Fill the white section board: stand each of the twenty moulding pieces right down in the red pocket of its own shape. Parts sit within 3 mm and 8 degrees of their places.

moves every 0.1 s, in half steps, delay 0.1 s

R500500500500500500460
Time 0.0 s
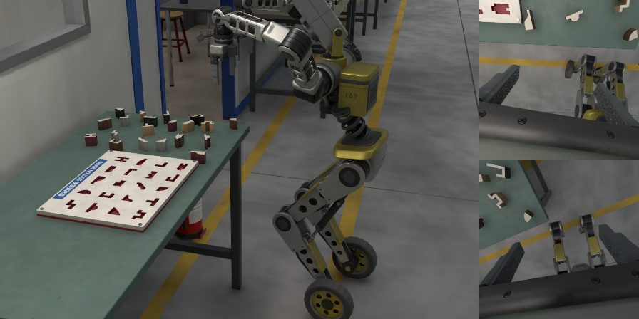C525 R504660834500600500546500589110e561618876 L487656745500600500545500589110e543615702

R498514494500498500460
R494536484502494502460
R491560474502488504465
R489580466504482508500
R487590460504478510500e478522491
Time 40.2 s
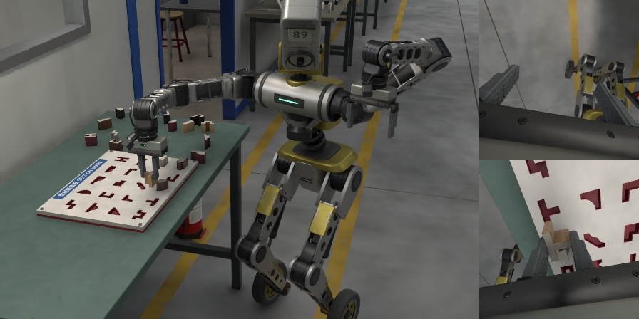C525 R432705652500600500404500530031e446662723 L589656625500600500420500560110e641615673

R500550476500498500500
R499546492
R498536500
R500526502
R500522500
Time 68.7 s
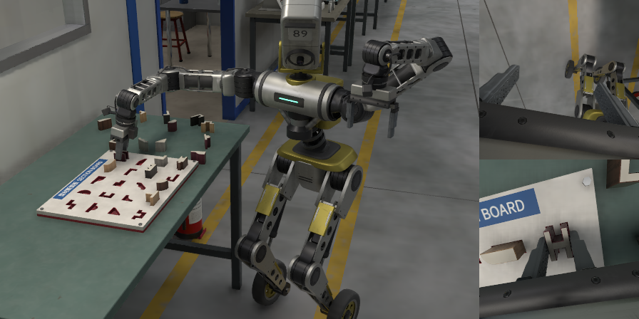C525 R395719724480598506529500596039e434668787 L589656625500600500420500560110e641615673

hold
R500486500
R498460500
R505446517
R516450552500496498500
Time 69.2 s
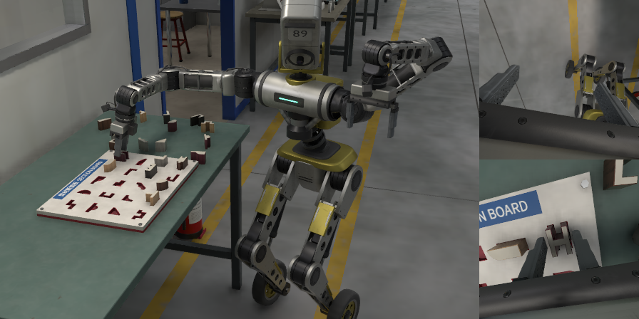C525 R395714724480598506529500596038e434668787 L589656625500600500420500560110e641615673

R523466586499494496500
R528482603499490496500
R530494607499486494521
R533500608499484492500
R533502608499484492500
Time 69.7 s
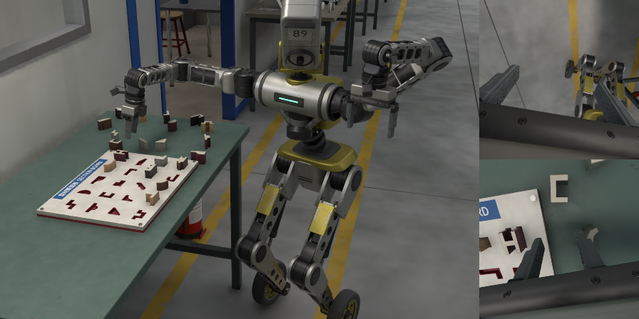C525 R403708751483599503519500598059e446665812 L589656625500600500420500560110e641615673

R533500610499484492500e571502582
R531500609499484492500e574508572
R531502609501486492500e579508565
R533502608501486494500e579504555
R533500608501484494500e580504549
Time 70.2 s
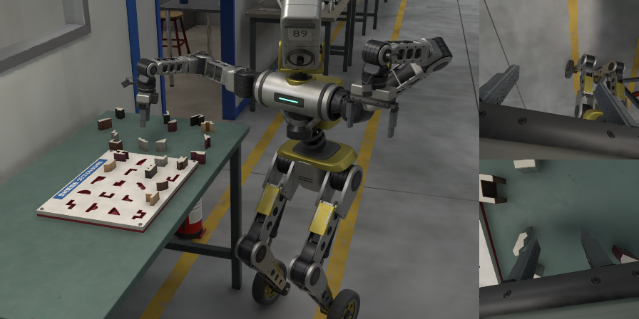C525 R410708778489599500506500600059e463666828 L589656625500600500420500560110e641615673

R531498611501484492500e577504539
R531500611501484492500e572504532
R533502610501484492500e569502526
R533502608501484494500e562502519
R530504603501484494500e553500514
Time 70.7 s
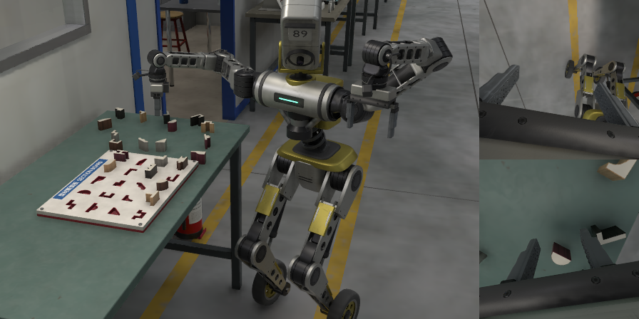C525 R419708807495600499491500600059e483667838 L589656625500600500420500560110e641615673

R526510591501486494500e544500510
R521516572503488493500e529500506
R513520545503490495500
R506516523
hold
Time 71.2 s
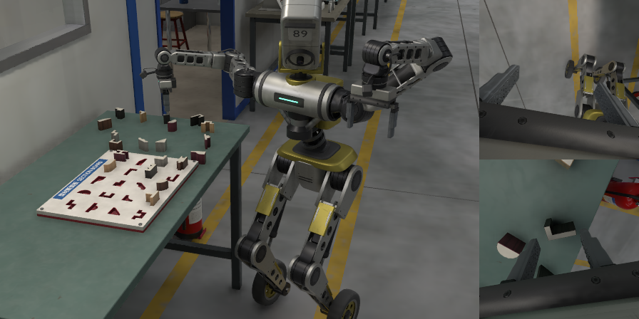C525 R425712826500600500480500598059e494668841 L589656625500600500420500560110e641615673

R500502502
hold
hold
R502512500
R504526497
R502532498
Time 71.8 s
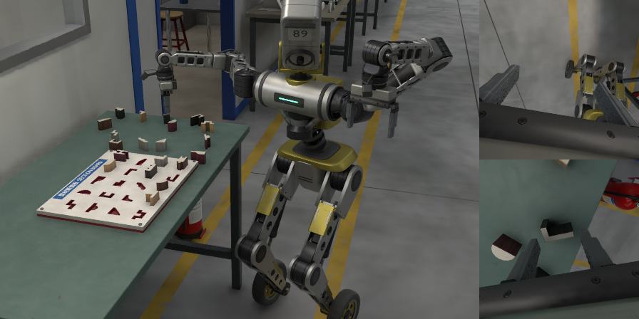C525 R425714826500600500480500598059e495668841 L589656625500600500420500560110e641615673

R500532500
R500528500
R500520500
R500510500
R500504500
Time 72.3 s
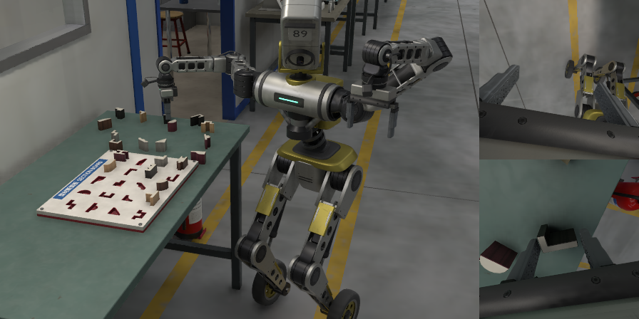C525 R425721826500600500480500598059e495670841 L589656625500600500420500560110e641615673

hold
R500500500500500500460
R500500500500500500460
R500500500500500500460
R500500500500500500490
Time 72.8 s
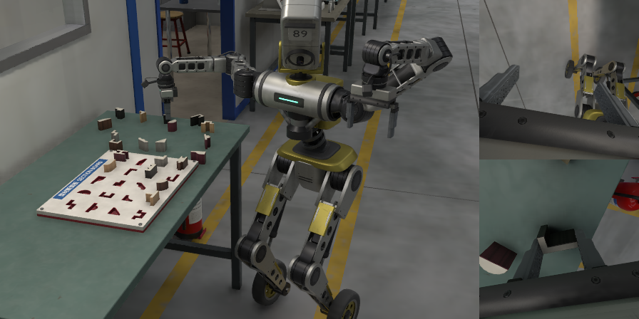C525 R425721826500600500480500598047e496670841 L589656625500600500420500560110e641615673

R500498500500500500490
R500490500498500500490
R500478500
R500462500500500500500
R500450500e492490499
R500446500e492490499
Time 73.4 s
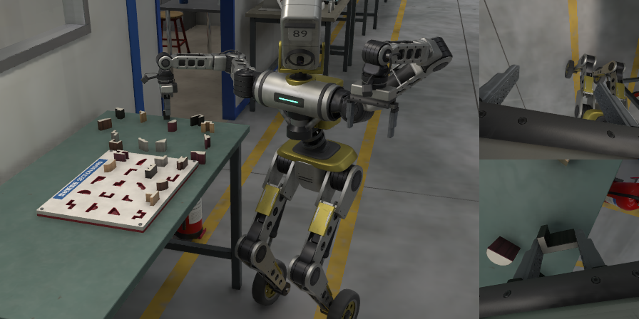C525 R425715826500600500480500598047e496669841 L589656625500600500420500560110e641615673

R500452500e492490499
R500470500
hold
hold
hold
hold
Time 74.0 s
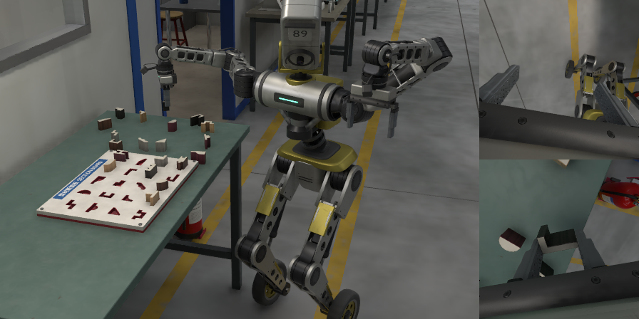C525 R425707826500600500480500598047e494667841 L589656625500600500420500560110e641615673

R497488478500490500500e491490497
R493478451500476500500e483472496
R488480421500458500500e469470493
R485488401500444500500e458482490
R484494391500436500500e449478485
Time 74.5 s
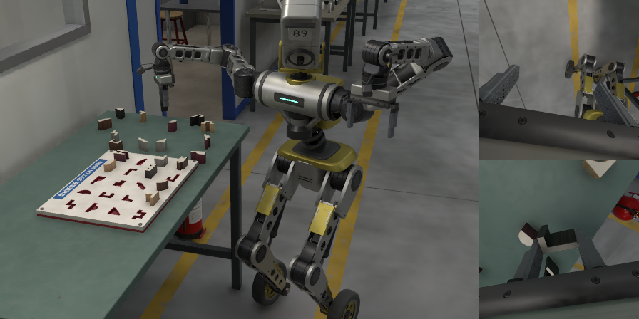C525 R423703814500600500459500591047e491662840 L589656625500600500420500560110e641615673

R484498391500432500500e438482479
R484500391498430500500
R484500391498430500500
R484500391500430500500
R484500391500430500500
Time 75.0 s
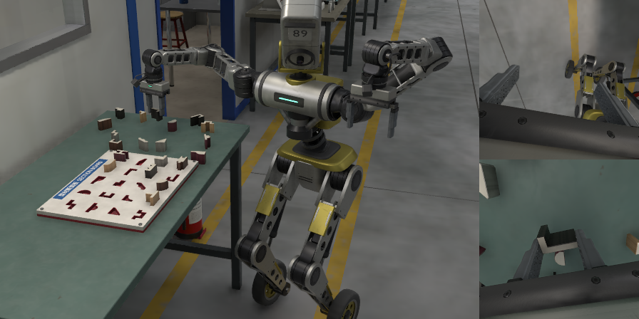C525 R419703785500600500413500548047e474660834 L589656625500600500420500560110e641615673

R484500391500430500500
R484500391500430500500
R484500391500430500500
R483500389498430500500
R484500391498432500500
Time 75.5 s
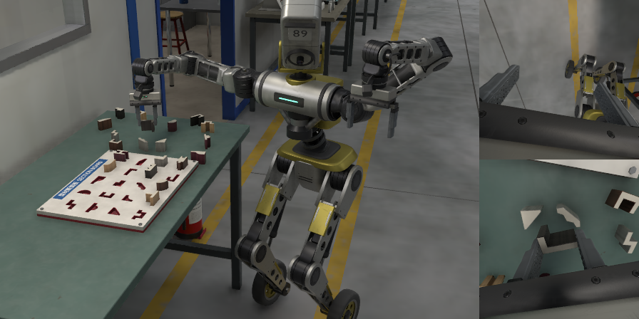C525 R415703756500600501401500485047e452663818 L589656625500600500420500560110e641615673

R484500391500432500500
R484500391500430500500
R484500391498430500500e455510404
R484500391498430502500e463502400
R484500391498430502500e473502401
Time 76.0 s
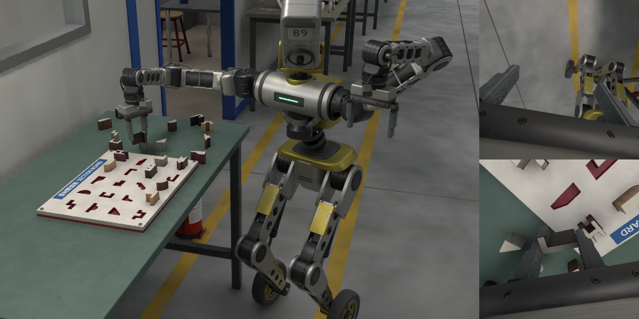C525 R410703726501600500430501428047e436668793 L589656625500600500420500560110e641615673

R484506391500436502500e480504398
R484512397500448500500e489504403
R488528419500466500500e497508424
R492542445498482500500e499510452
R496550474
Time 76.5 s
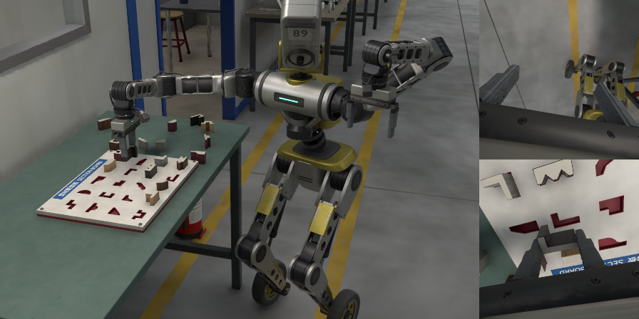C525 R407707701501600501470501405047e432669767 L589656625500600500420500560110e641615673

R497548492
R498536500
R500526502
R500522502
R500520500
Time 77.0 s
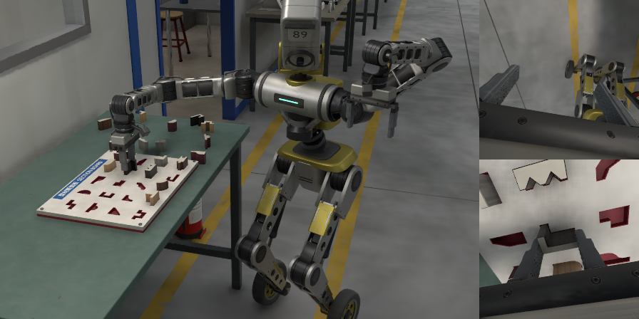C525 R406717699500600500471500404047e432672765 L589656625500600500420500560110e641616673

R500512500
hold
hold
R500502500500500500510
R500502500500500500509
hold
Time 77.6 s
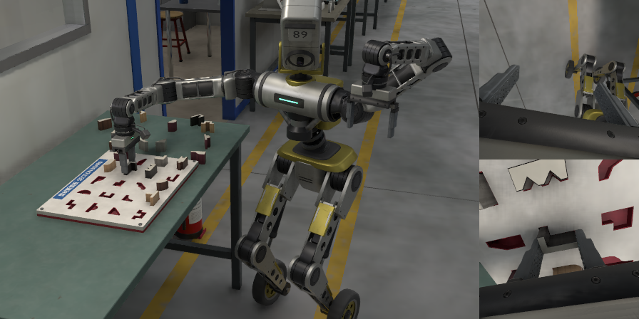C525 R406719699500600500471500404049e432673766 L589656625500600500420500560110e641616673

hold
R500486500
R500462500
R517448507500504502500
R546452523502512502500
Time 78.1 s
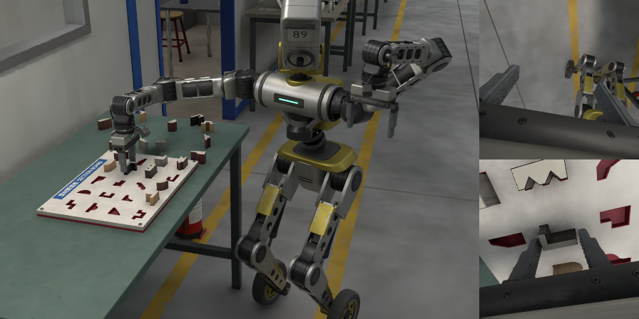C525 R406716699500600500471500404056e432672766 L589656625500600500420500560110e641616673

R568468536503528504500
R584482544503548506500
R590494549505560507509
R592498549507568507500
R594500548509570507500e504496526
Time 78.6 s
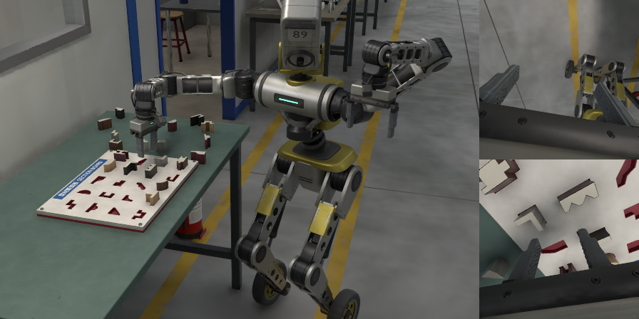C525 R424708708495600503443500418056e432670776 L589656625500600500420500560110e641616673

R595500550509570507500e503492520
R595502550511570504500
R595504550510572502500
R590506545510570500500e500488502
R579510541510566500500e500486502
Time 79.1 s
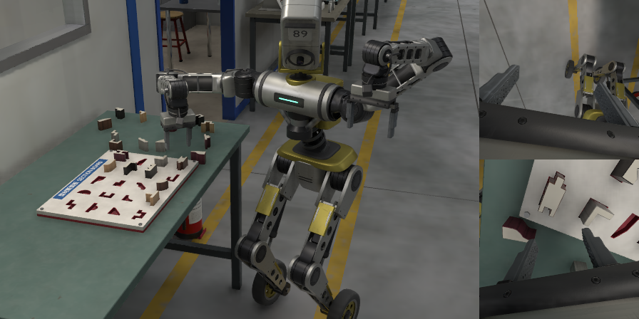C525 R449708721495599514405499469065e433670781 L589656625500600500420500560110e641615673

R559514531510554499500
R539518518508538499500
R520516509504522499500
R509508503
R502502502500502498500
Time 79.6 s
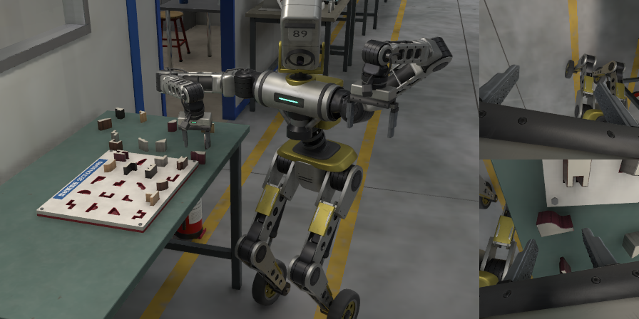C525 R463712728502598522401499510065e433669781 L589656625500600500420500560110e641615673

hold
hold
R500512498
R502526498500502500500
R502532500
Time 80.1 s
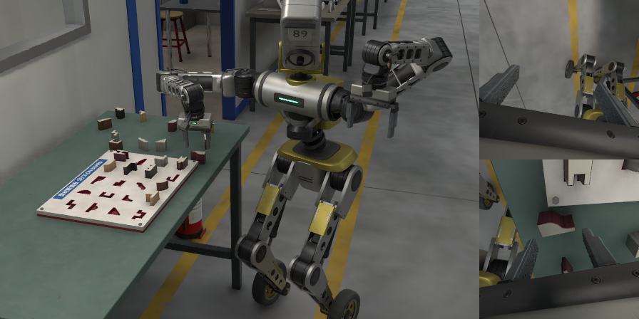C525 R463713728503598521401500511065e433669782 L589656625500600500420500560110e641615673

R500532500
R500528500
R500522500
hold
R500504500
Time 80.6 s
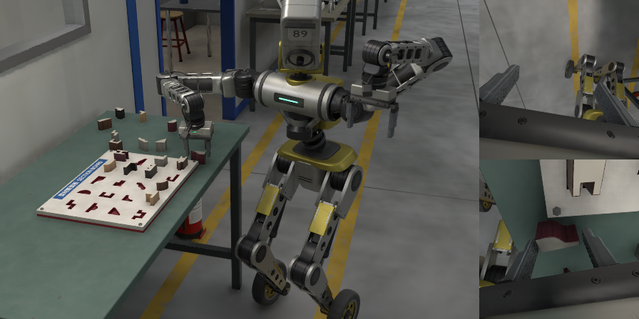C525 R463721728503598522401500512065e433672782 L589656625500600500420500560110e641615673

R500500500
R500500500500500500460
R500498500500500500460
R500500500500500500460
R500500500500500500490
